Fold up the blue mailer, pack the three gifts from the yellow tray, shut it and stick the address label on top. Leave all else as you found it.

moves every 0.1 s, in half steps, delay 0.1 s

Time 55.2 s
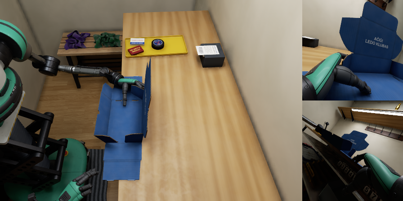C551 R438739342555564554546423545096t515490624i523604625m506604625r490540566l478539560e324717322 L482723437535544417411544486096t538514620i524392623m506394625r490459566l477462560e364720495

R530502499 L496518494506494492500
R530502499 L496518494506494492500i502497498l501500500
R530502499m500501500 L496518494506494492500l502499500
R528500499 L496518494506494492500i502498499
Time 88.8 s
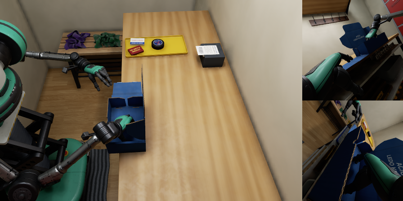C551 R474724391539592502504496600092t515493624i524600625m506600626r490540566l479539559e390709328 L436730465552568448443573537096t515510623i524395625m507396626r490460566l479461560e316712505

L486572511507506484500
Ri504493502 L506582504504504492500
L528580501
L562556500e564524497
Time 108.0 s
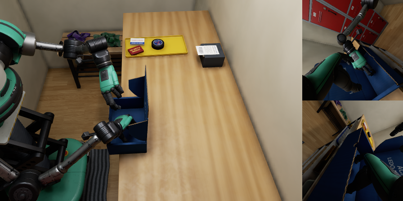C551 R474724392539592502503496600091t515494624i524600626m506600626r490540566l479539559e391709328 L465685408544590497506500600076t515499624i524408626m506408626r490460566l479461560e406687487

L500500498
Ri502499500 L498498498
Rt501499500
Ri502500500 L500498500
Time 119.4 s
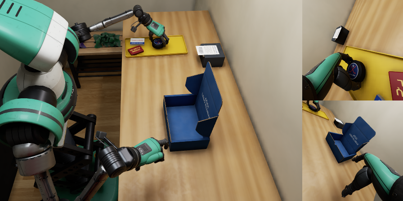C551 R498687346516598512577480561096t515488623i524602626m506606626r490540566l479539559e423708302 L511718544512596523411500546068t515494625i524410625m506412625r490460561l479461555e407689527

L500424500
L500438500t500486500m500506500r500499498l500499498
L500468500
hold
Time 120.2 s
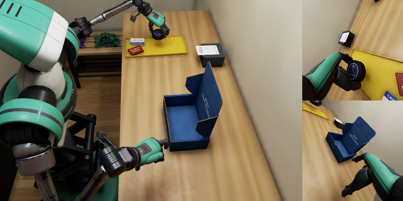C551 R498687346516598512577480561096t515488623i524602626m506606626r490540566l479539559e423708302 L511704543512596523411500546067t515493625i524411625m507412625r490458556l478459551e408685529

L501490400
L502490388
L502490388498498500500
L502490390
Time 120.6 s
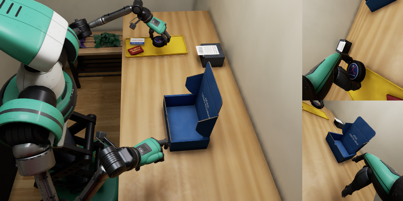C551 R498687345516598512577480561096t515488623i524602626m506606626r490540566l479539559e423707302 L511703520512596524411500545067t515493625i524411625m507412625r490458556l478459551e408687528

L502490390
L502490390
L502490390
L502490390
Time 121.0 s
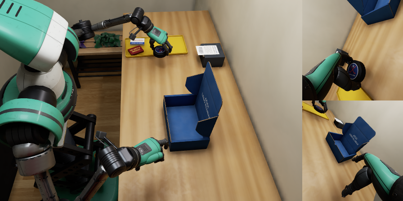C551 R498687346516598512577480561096t515488623i524602626m506606626r490540566l479539559e423707302 L512701497512596524410500545067t515493625i524411625m507412625r490458556l478459551e414688526

L502488390
L502488390
L500490390
L500490390
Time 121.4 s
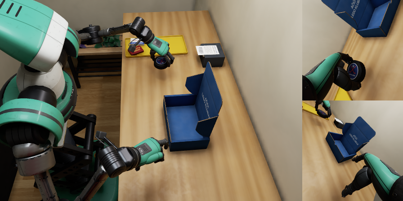C551 R498687346516598512577480561096t515488623i524602626m506606626r490540566l479539559e423707302 L512699474512596523410500544067t515493625i524411625m507412625r490458556l478459551e427692519

L502490390
L504492390
L504496390
L506496390
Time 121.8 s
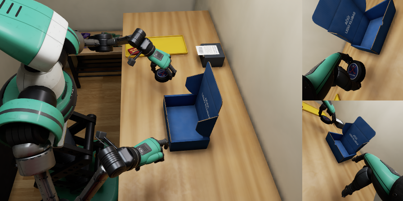C551 R498687346516598512577480561096t515488623i524602626m506606626r490540566l479539559e423707302 L513698450512596523410500544067t515493625i524411625m507412625r490458556l478459551e442696507

L510498390
L512500390
L516502395
L521504401
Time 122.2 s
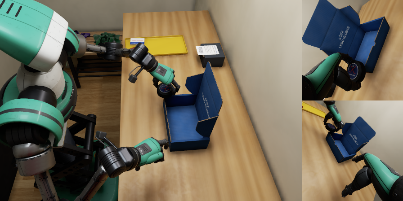C551 R498687345516598512577480561096t515488623i524602626m506606626r490540566l479539559e423707302 L515699427512597523410500544067t515493625i524411625m507412625r490458556l478459551e454696490

L538506418
L563508445
L576520470
L571542488
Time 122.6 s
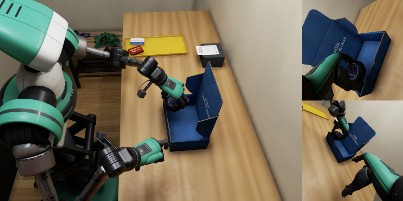C551 R498687345516598512577480561096t515488623i524602626m506606626r490540566l479539559e423707302 L527701414511597523410500544067t515493625i524411625m507412625r490458556l478459551e461693477

L550564499
L526580503
L508580502
L502564504
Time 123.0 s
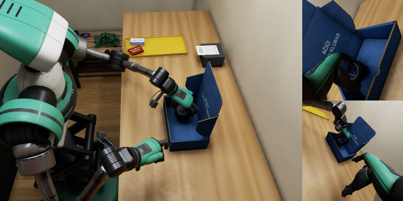C551 R498687345516598512577480561096t515488623i524602626m506606626r490540566l479539559e423708302 L534717413511597523410500544067t515493625i524411625m507412625r490458556l478459551e459697476

L500542504500498500500t501493500i500503500m500503500
L500520502t500499500i500500501m500501500
Lt500501500i500499500m500499500
Lt500502500i500499500m500498500
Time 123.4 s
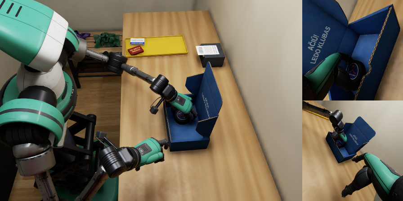C551 R498687345516598512577480561096t515488623i524602626m506606626r490540566l479539559e423708302 L534722413511597523410500544070t516495625i524409626m507411625r490458556l478459551e457699476

Lt500502500i500498500m500498500
Lt500502500i500497500m500497500
Lt499507500i500494500m500494500r500500503l500500502
Li500496500r500501503l500501503
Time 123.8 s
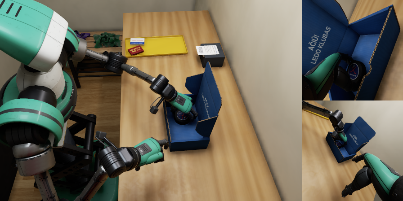C551 R498687345516598512577480561096t515488623i524602626m506606626r490540566l479539559e423708302 L534722413511597523410500544077t515498625i524406626m507407625r490458556l478459551e457699476

Lr500502507l501502506
hold
Ll500500503
Lr500500502l500500502
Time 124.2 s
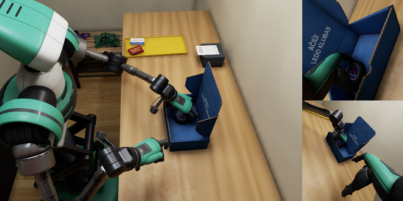C551 R498687345516598512577480561096t515488623i524602626m506606626r490540566l479539559e423708302 L534722413511597523410500544085t515503625i524403626m507404625r490460563l478460557e457699476

Lr500500502l500500502
Lr500500502
Lr500500502
L498484500
L498456500
L496428500
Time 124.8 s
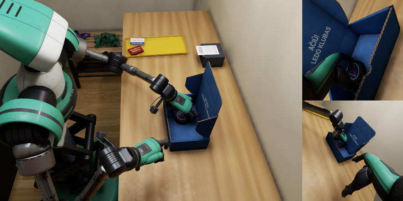C551 R498687345516598512577480561096t515488623i524602626m506606626r490540566l479539559e423708302 L534720413511597523410500544085t515503625i524403626m507404625r490460566l478461559e458698476

L490410499e524464499
L470416502
L442438505
L427462518500502502500i500499500
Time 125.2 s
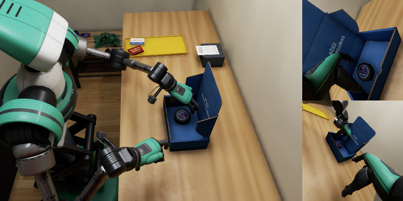C551 R498687345516598512577480561096t515488623i524602626m506606626r490540566l479539559e423708302 L530703414512597523410500544085t515503625i524403626m507404625r490460566l478461559e461693477

L426480538498504502500t500495501i500502500m500503500r500500499
L441490565498508504500t500499500i500501500m500502500r499500500
L461494590496514506500t500497500i500504500m500504500
L478496607496516508500t500499499i500503500m500505500r500500501
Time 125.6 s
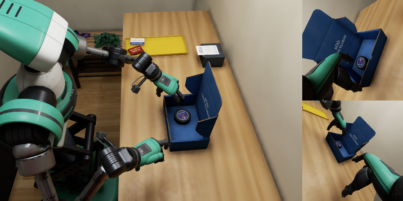C551 R498687345516598512577480561096t515488623i524602626m506606626r490540566l479539559e423708302 L516698423512597521412500548081t515501625i524404626m507406625r490460565l478461559e454697490

L482498613496516508500t500498500i500503500
L480500613496516506500t500497500i500503500m500505500
L476504611494516506500t500496500i500503500
L470506609494516506500t500497500i500503500
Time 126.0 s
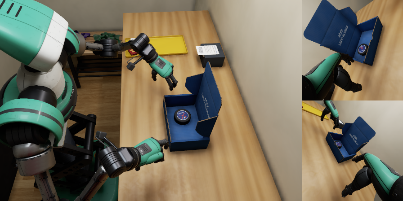C551 R498687345516598512577480561096t515488623i524602626m506606626r490540566l479539559e423708302 L511698447510598516419499558074t515498625i524408626m507411625r490460566l478461559e440697508

L466510608496516506500t500497500i500503500
L464512606496514506500t500500499i500499500m500501500
L462514606496514506500t500495500i500502500m500503500r500500499l501500499
L462514606496514504500t500501500i500499500m499500500r499500500l501500501
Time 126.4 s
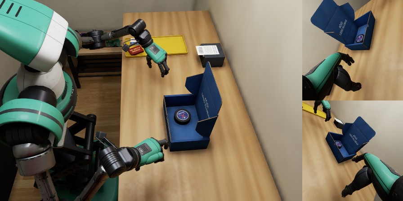C551 R498687346516598512577480561096t515488623i524602626m506606626r490540566l479539559e423708302 L504700469508599511426499568069t515495624i524410626m507413625r490460566l478461559e421694521

L462514606496514504500t500495501i500503500m500502500r500500499l501500500e422488528
L462514606498514506500t500501500i500501500m500498500r500500501l500500501e437498515
L461514604498514506500e450504505
L461516604496514506500
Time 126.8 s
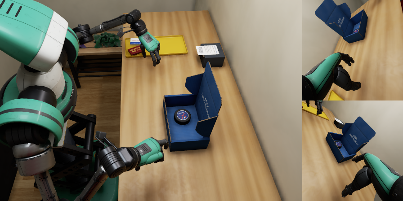C551 R498687345516598512577480561096t515488623i524602626m506606626r490540566l479539559e423708302 L496703492506600507434499575065t515493625i524412626m506414625r490460566l479461559e406693525

L460516606496514506500
L460516606498516508500
L460516606498516508500r500500499
L463516604496514506500
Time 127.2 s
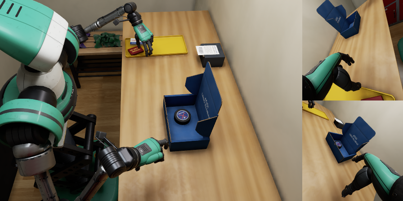C551 R498687345516598512577480561096t515488623i524602626m506606626r490540566l479539559e423708302 L487706514504600503444500583067t515494625i524412626m506412625r490460567l479461560e400693526

L461516604496514506500
L470514583498512506500e497472514
L484508541e497478512
hold
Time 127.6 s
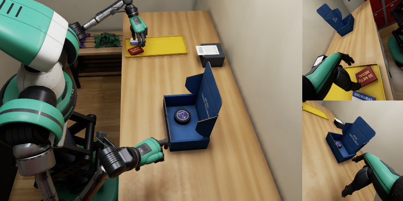C551 R498687346516598512577480561096t515488623i524602626m506606626r490540566l479539559e423708302 L480709533501600499451501587067t515494625i524412626m506412625r490460566l479461560e399689528

hold
hold
hold
L500500500
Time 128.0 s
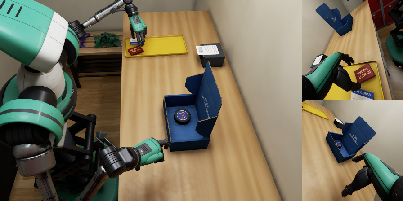C551 R498687346516598512577480561096t515488623i524602626m506606626r490540566l479539559e424708302 L480709533500600500451500587067t515494625i524412626m506412625r490460566l479461560e399689528

hold
L500502500
hold
L500500500
hold
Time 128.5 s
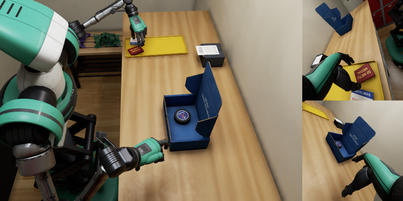C551 R498687346516598512577480561096t515488623i524602626m506606626r490540566l479539559e424708302 L480709533500600500451500587067t515494625i524412626m506412625r490460566l479461560e399689528

L500504500
L500538502
L498570502500498500500
L498572500
L500554500
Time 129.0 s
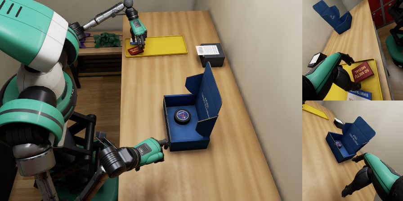C551 R498687345516598512577480561096t515488623i524602626m506606626r490540566l479539559e424708302 L480719533500600500451500587067t515494625i524412626m506412625r490460566l479461560e398693525

L500530500
hold
Lt500499500
hold
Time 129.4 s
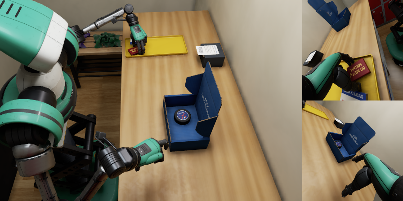C551 R498687345516598512577480561096t515488623i524602626m506606626r490540566l479539559e423708302 L480723533501600500450500587068t515495624i524412626m506413625r490460566l479461560e398694525

hold
L498504500t500498500
L498502500t500497500i500502499m500503500
Lt500491500i500507500m500508500
Lt500488500i500511500m500512500
L500500500t500488500i500511500m500511500
Lt500490500i500505500m500505500
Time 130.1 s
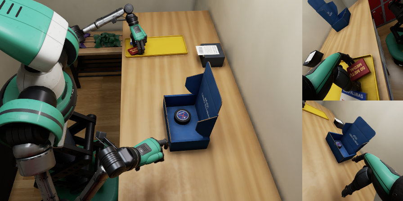C551 R498687345516598512577480561096t515488623i524602626m506606626r490540566l479539559e424708302 L480723533500600500451500587054t515490624i524420626m506421625r490460566l479461560e398694525

L500502500t500499500i500501500m500501500
Lt501492500i499503500m500503499r500500499l500500499
Lt501487499i499506499m500506498r500500497l500500497
L500500500t501485498i499507499m500507498l501500497
L500490500t501484498i499507499m500508498r500500497
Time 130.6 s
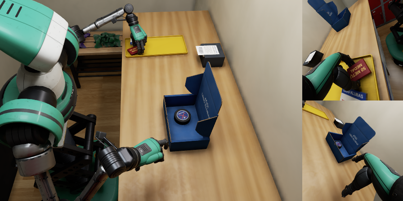C551 R498687345516598512577480561096t515488623i524602626m506606626r490540566l479539559e424708302 L480723533500600500451500587052t515489625i524422625m506422625r490460564l479461557e398694525

L500478500t501484498r500500497l501499498
L500458500i500507499l501500498
L500444500r500500497l500500498
L500432500r500500497l500500498
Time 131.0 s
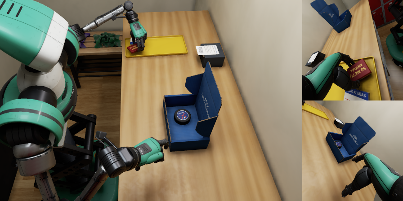C551 R498687346516598512577480561096t515488623i524602626m506606626r490540566l479539559e424708302 L480716533500600500450500587051t515488624i524422625m507422625r490460561l479460555e398692526

L500428500
L498452500r500499497l500499498
hold
hold
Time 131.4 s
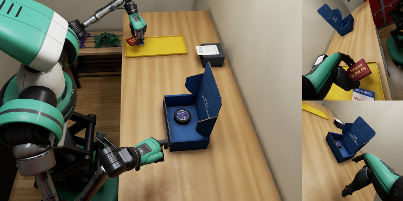C551 R498687345516598512577480561096t515488623i524602626m506606626r490540566l479539559e424708302 L480706533500600500451500587051t515488624i524422625m507422625r490459557l479460553e400688528

L500500500r499499499l500499498
L502498492500498500500
L516494457500490500500
L530490419500480500500r500498499
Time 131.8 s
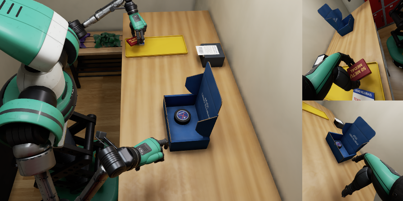C551 R498687346516598512577480561096t515488623i524602626m506606626r490540566l479539559e424708302 L481705530500600500448500585051t515488624i524422625m507422625r490459557l478459551e400689528

L539488400500474500500e498512494
L539488396498472500500e502504496
L537488396498472500500
L537488396498474500500
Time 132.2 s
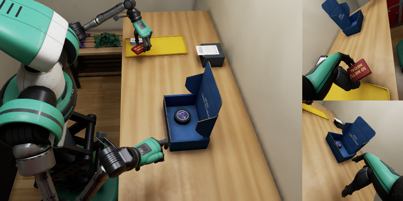C551 R498687345516598512577480561096t515488623i524602626m506606626r490540566l479539559e423707302 L490703508499600500432499573051t515488624i524422625m507422625r490457556l478459551e401690527

L539488396498474498500
L539486396500472498500
L540486394500472498500
L540486394498474498500
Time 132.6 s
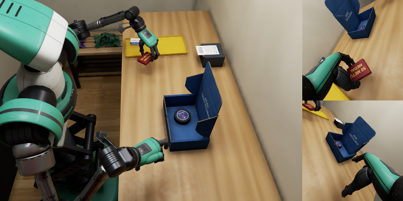C551 R498687346516598512577480561096t515488623i524602626m506606626r490540566l479539559e423707302 L498701486499600501419499559051t515488624i524422625m507422625r490457556l478459551e408686528

L540488394498474500500e579512478
L539488396498474500500e590528461
L540488394498474498500
L536488394500474498500
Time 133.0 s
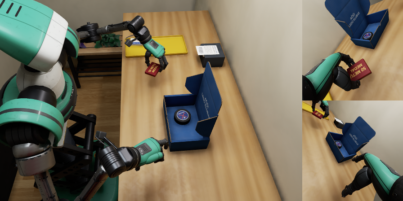C551 R498687346516598512577480561096t515488623i524602626m506606626r490540566l479539559e423707302 L506699464499600500409499542051t515488624i524422625m507422625r490457556l478459551e427690521

L532490394500474498500
L528492393500472500500
L524496391500472500500
L520498391500474498500
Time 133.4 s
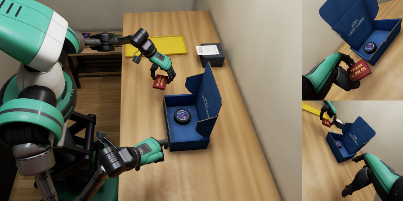C551 R498687346516598512577480561096t515488623i524602626m506606626r490540566l479539559e423707302 L512698441499600500403499522051t515488624i524422625m507422625r490457556l478459551e446694505

L516500391500474498500
L514502393498474500500
L516502393498476500500
L520504395500478500500e545482404
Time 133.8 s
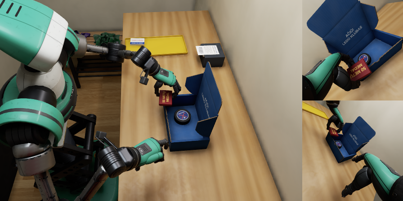C551 R498687345516598512577480561096t515488623i524602626m506606626r490540566l479539559e423707302 L516698418500600500400500503051t515488624i524422625m507422625r490457556l478459551e459693484

L531504401500482498500e546460422
L545506408500488498500e545438438
L562508421500492500500e539428446
L570514434e525444443
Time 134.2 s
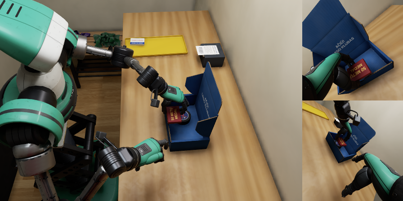C551 R498687345516598512577480561096t515488623i524602626m506606626r490540566l479539559e423708302 L526700398500600501400500493051t515488624i524422625m507422625r490457556l478459551e468682469

L558534455
L539558478
L520578499
L507584512
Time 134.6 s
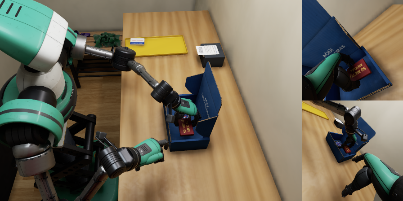C551 R498687345516598512577480561096t515488623i524602626m506606626r490540566l479539559e423707302 L535711392499600501400499492051t515488624i524422625m507422625r490457556l478459551e468682462

L501574514
L500556508t500488499i499505499m499506499
L498530502t500496500i500502500m500502500
Lt500501500i500499500m500499500
